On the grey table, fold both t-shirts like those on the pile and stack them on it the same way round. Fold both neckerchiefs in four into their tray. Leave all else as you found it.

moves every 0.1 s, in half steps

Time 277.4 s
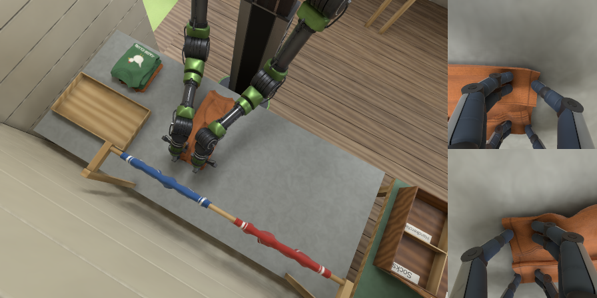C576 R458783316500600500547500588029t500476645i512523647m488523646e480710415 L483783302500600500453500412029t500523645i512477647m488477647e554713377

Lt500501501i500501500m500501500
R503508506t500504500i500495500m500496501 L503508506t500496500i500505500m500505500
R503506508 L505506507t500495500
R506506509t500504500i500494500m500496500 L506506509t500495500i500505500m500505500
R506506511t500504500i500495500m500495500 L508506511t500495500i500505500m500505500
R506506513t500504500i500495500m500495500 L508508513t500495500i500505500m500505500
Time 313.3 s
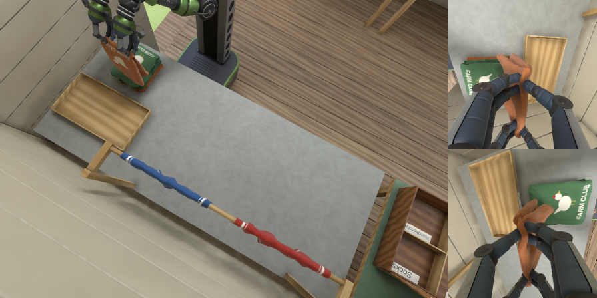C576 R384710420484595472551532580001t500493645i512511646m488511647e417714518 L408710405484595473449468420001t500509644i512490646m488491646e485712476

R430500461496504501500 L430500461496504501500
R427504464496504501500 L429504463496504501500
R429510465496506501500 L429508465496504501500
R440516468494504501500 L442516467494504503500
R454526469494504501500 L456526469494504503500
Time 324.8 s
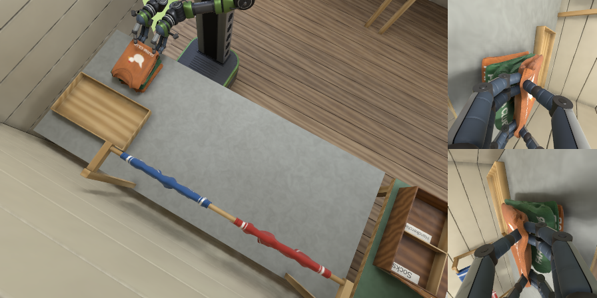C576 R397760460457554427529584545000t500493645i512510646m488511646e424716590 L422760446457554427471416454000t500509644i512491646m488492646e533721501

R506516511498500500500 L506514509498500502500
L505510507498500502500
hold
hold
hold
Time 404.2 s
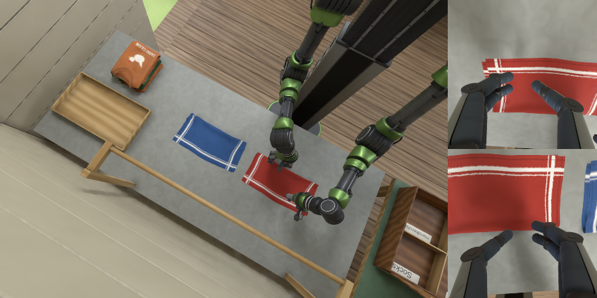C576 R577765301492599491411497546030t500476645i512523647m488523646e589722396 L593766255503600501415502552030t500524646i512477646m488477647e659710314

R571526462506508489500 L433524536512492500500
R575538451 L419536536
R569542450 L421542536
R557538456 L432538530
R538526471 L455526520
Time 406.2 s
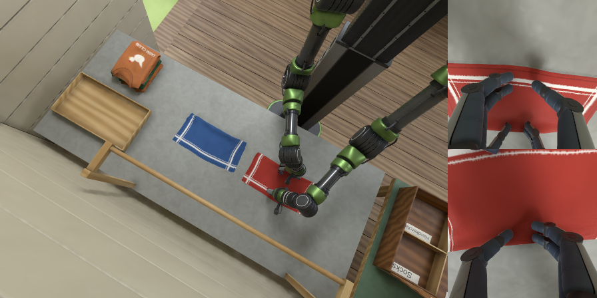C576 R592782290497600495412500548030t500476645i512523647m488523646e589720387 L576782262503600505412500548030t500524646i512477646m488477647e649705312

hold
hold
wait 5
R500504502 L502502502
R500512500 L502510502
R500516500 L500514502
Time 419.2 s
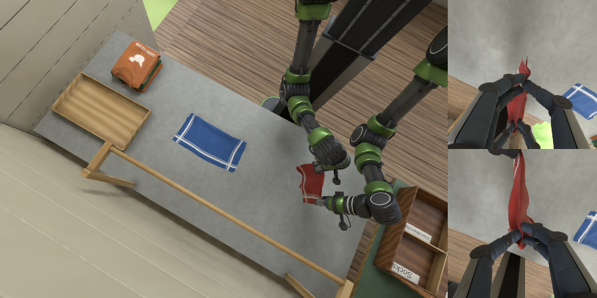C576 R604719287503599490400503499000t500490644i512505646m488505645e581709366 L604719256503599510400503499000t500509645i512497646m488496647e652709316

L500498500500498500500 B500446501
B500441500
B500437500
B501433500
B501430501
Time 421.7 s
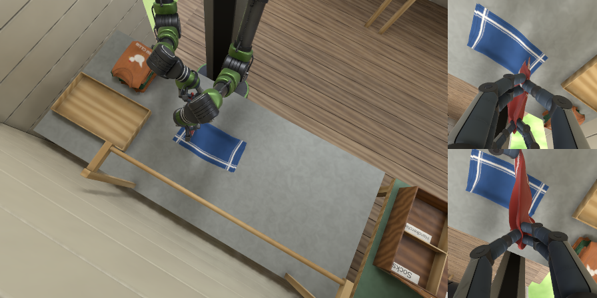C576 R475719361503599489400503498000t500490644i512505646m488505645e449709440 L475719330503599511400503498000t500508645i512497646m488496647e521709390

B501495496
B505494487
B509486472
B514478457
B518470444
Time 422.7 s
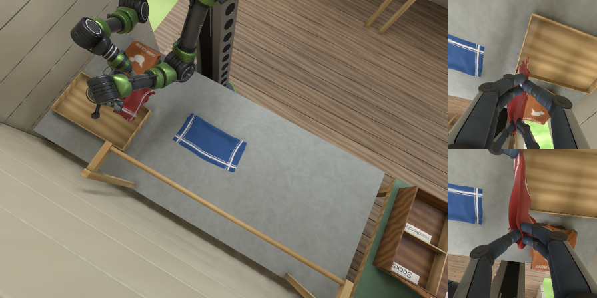C576 R405719380499599489406503533000t500490644i512505646m488505645e411709462 L394719351506599509406503533000t500508644i512497646m488496647e463709392

B519466434
B517471443
B514478456
B509485470
B505493485
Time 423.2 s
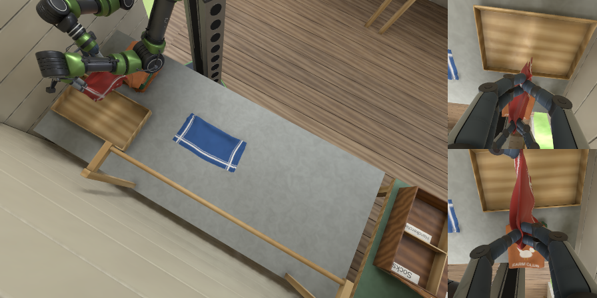C576 R375719398498599489412503548000t500490644i512505646m488505645e394709479 L360719371508599508412504548000t500508644i512497646m488497647e432709401

Lt500477487
hold
hold
hold
hold
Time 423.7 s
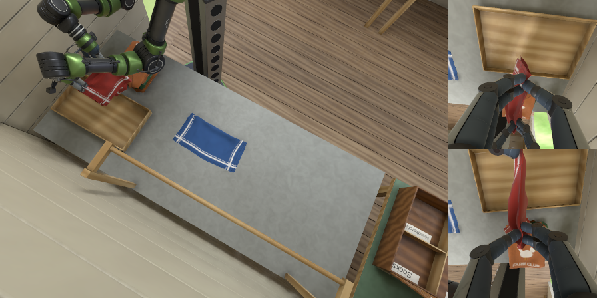C576 R376719397497599489412503548000t500490644i512505646m488505645e393709479 L361719370508599508412503548000t500508644i512497646m488497647e431709401

hold
hold
hold
hold
R502498502 L502498502500500500500
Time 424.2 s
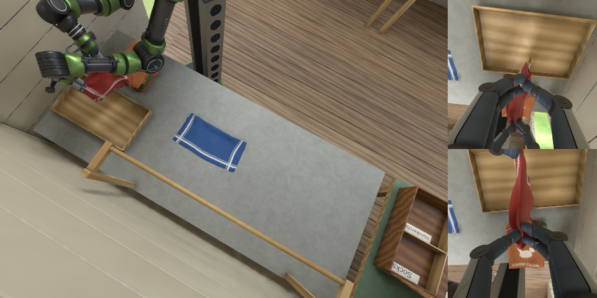C576 R376719397497599489412503548000t500490644i512505646m488505645e393709479 L361719371508599508412503548000t500508644i512497646m488497647e431709401

hold
hold
hold
hold
hold
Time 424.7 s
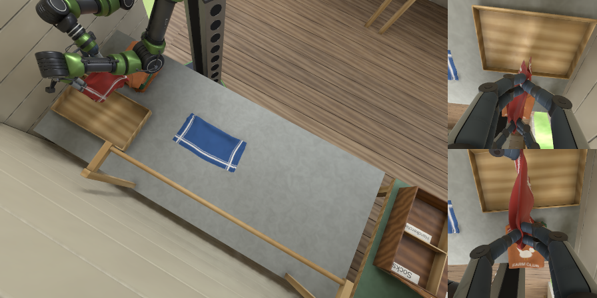C576 R376719397497599489412503548000t500490644i512505646m488505645e393708479 L360719371508599508412503548000t500508644i512497646m488497647e431709401

hold
hold
hold
hold
hold
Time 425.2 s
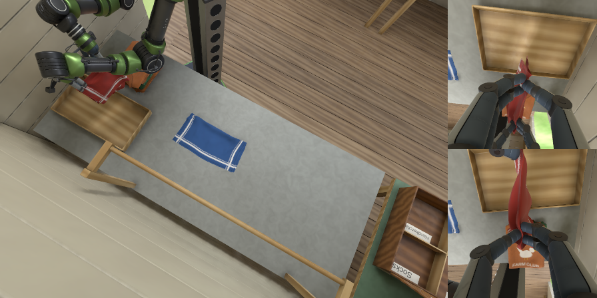C576 R376719397497599489412503548000t500490644i512505646m488505645e393708479 L361719371508599508412503548000t500508644i512497646m488497647e431709401

hold
hold
hold
hold
hold
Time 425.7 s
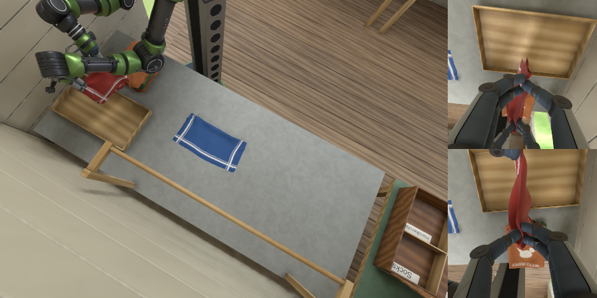C576 R376719397497599489412503548000t500490644i512505646m488505645e393708479 L361719371508599508412503548000t500508644i512497646m488497647e431709401

hold
R492500503500500502500 L490498502501500504500
R480500503503500506500 L480498501503500506500
R464500504506500509500 L466498502504500510500
R450500504508500513500 L454500502506500513500
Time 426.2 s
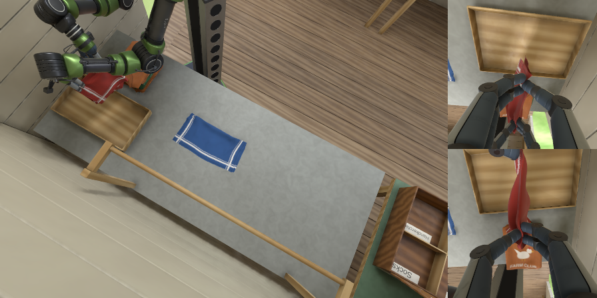C576 R373719397495599491412500548000t500490644i512505646m488505645e392708479 L357719371505599510412500548000t500508644i512497646m488497647e430709401

R440500504509500517500 L441500502509500517500
R432502506510500521500 L432502504510500521500
R426502507512500520500 L428500504510500523500
R424504507512500522500 L426502507510498523500
R422506507512500522500 L426502509512498522500
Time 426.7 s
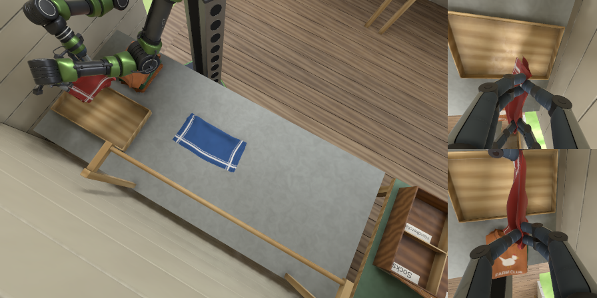C576 R359720398482598498413485548000t500490644i512505646m488505645e388705475 L344720371493598516413486548000t500508644i512497646m488497646e427706399

R422508507510500523500 L424504509512500522500
R422508509510500521500 L425506511510500521500
R423508511509500517500 L425506511509500517500
R421508513509500515500 L423506511507500515500
R421508515508500513500 L423508511506500513500
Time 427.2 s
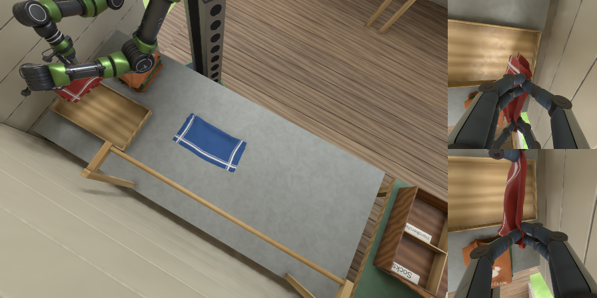C576 R344721399471596504416472546000t500490643i512505646m488505645e384702473 L329721373481596523416473546000t500507644i512497646m488497646e422703397

R420510518506500513500 L421510513506500513500
R420510518506500513500 L421512513506500513500
R422514519506500513500 L424514517506498513500
R424514521506500513500 L426514519506498513500
R427516525506500513500 L429516522506498513500
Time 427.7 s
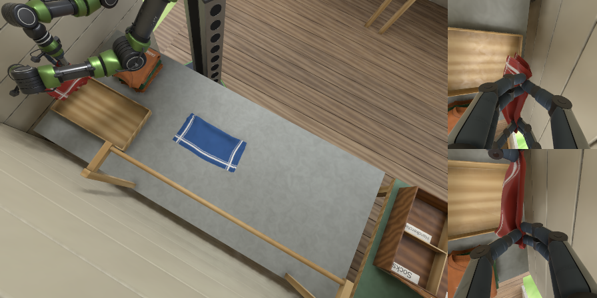C576 R329724402463593508418464545000t500490643i512505646m488505645e379699472 L314724375474593527418464545000t500507644i512497646m488497646e416698397

R428518529506500513500 L429516526506500513500
R427520535506500511500 L428518532506500513500
R424522539506500511500 L425520537504500511500
R422526544506500509500 L424524541504500511500
R425530545506500511500 L426526543504500510500
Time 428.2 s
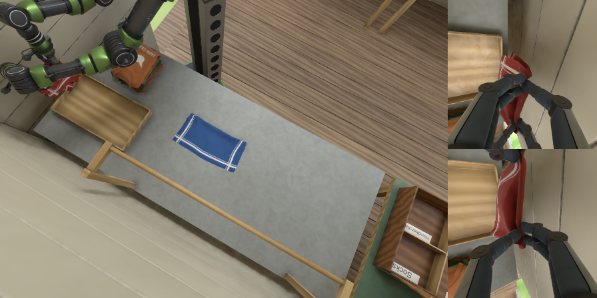C576 R314728408457590512421456543000t500490643i512505646m488505645e375698474 L299728382467589530421456544000t500507644i512497646m488497646e409693397

R438536539506500509500 L441532534504498510500
R454540530506500509500 L456538528506498509500
R473548521505500507500 L476544516504498510500
R488552512503500508500 L489550508503500508500
R497552507 L499548504
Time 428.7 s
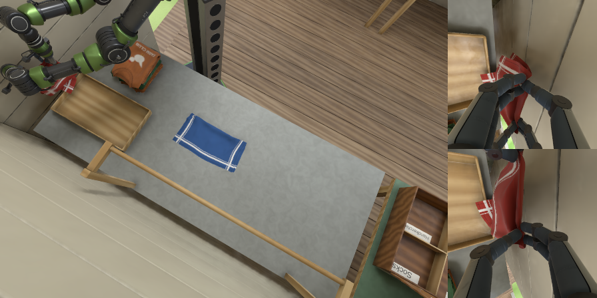C576 R306736412452587514424451542000t500490643i512505646m488505645e373699476 L292737386462587533424451542000t500507644i512497646m488497646e404688398

R501546504 L502542502
L502528502
R503518504
hold
hold
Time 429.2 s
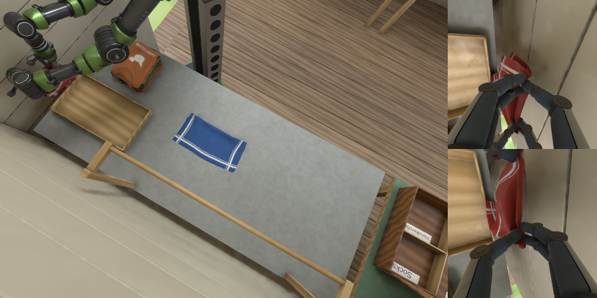C576 R306741412452586514424450542000t500490643i512505646m488505645e374700477 L292741386462586533424450542000t500507644i512497646m488497646e404687397

hold
R503500504
hold
hold
hold
hold
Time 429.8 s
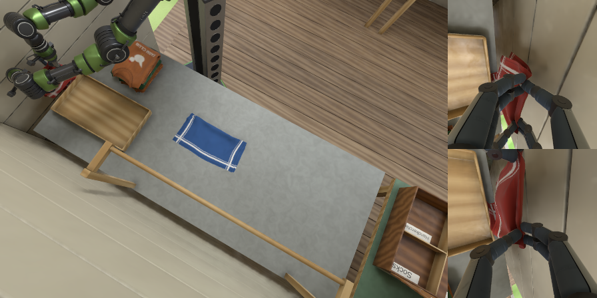C576 R306741412451586514424450542000t500490643i512505646m488505645e374700477 L292741386462586533424450542000t500507644i512497646m488497646e404687397

hold
hold
R503498504
R503490504e497488496 L502488502e495486497
R503476504e497472496 L502472502e495470497
R503456504e497456496 L504452501e498456498
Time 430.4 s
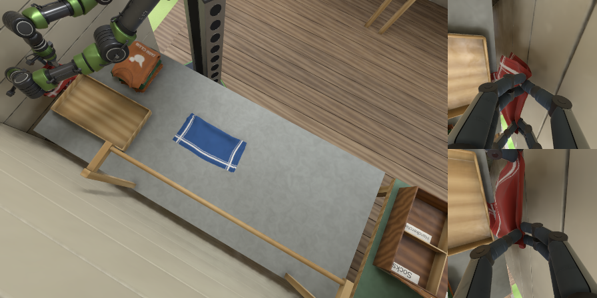C576 R306739412452586514424450542000t500490643i512505646m488505645e374699477 L291740386462586533424450542000t500507644i512497646m488497646e404687397

R503438504e497444496 L504434501e498446498
R503432504e497440496 L505430503e498442498
R503434504e497440496 L505434503e498438498
R503440504e497438496 L502438502e495436497
R502444502e497438496 L502442502e493434497
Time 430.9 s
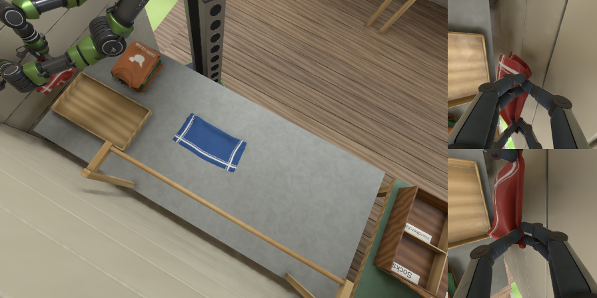C576 R306727412451586514424450542000t500490643i512505646m488505645e374689477 L292728386462586533424450542000t500507644i512497646m488497646e404677398

R502444502e497438496 L502442502e493434497
R502442502e497438496 L502440502e495434497
R503442504e497438496 L502440502e495434497
R503448504e498440498 L502446502e493432495
R503460504e500446498 L502458502e491436495
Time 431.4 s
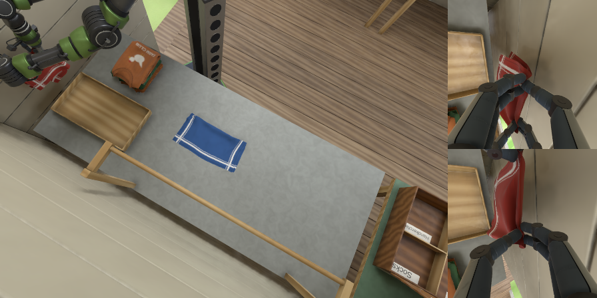C576 R306717412452586514424450542000t500490643i512505646m488505645e374678477 L292717386462586533424450542000t500507644i512497646m488497646e404666398

Le493454495
hold
hold
hold
hold
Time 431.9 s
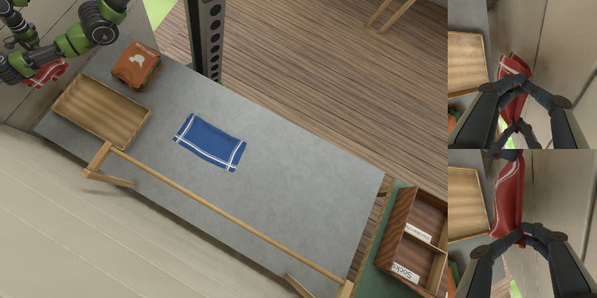C576 R306715412451586514424450542000t500490643i512505646m488505645e374674477 L292715386462586533424450542000t500507644i512497646m488497646e404661397

hold
hold
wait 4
R510496500 L510496500500500498500
R518494499499500496500 L518498497499502496500
R532492495497502492500 L531498493501504492500
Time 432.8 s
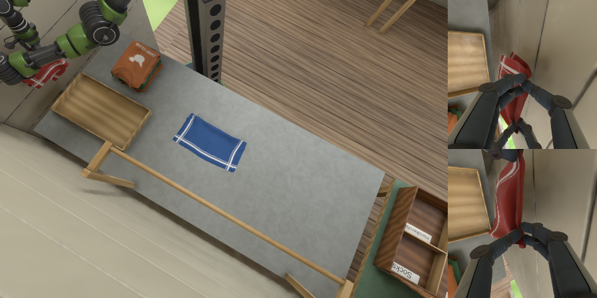C576 R307715412452587514424451542000t500490643i512505646m488505645e375674477 L293715385463587533424451542000t500507644i512497646m488497646e404662398

R543490491496504489500 L541498489500504488500
R553490487494504487500 L549498488499506484500
R560488484493504485500 L557500486499506482500
R562490483493506483500 L560504486499508480500
R564490483493506483500 L562506485498508478500
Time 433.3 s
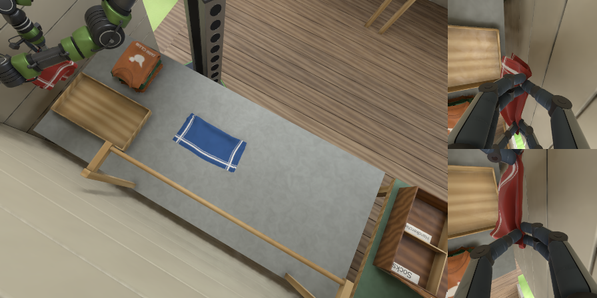C576 R317713409461591512421460546000t500490643i512505646m488505645e377675477 L302716383473590534421459546000t500507644i512497646m488497646e407665397

R564492485493506481500 L563506487498510478500
R566494485493506481500 L563508489498510478500
R567494487493508483500 L563512491500510478500
R569496486493508483500 L564514493500510476500
R569496486493510483500 L566518495502512475500
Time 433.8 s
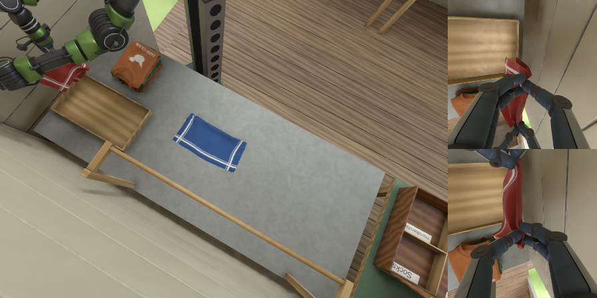C576 R330712405472596509419471552000t500492643i512504646m488505644e380677477 L314718381489593535419471551000t500507644i512497646m488497646e410667396

R569496486495508481500 L566520495502512475500
R567496489495510481500 L566522495502512475500
R565496489495508481500 L564526497500512476500
R563498489493508483500 L565526499500510478500
R561498490493508483500 L563528501502510477500
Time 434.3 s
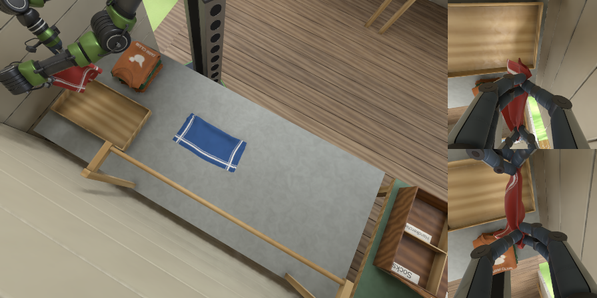C576 R343712402484598507420483557000t500492643i512504645m488505644e383678478 L326723380506593536420483557000t500507644i512497646m488498646e411668395

R561498490493508483500 L563528503504510475500
R559496488495508483500t500519490 L562528506506510475500
R557498488495508483500 L562530508505510473500
R555498489495508483500 L562532508507510472500m500519490
R547498490497508482500 L559534512509510472500
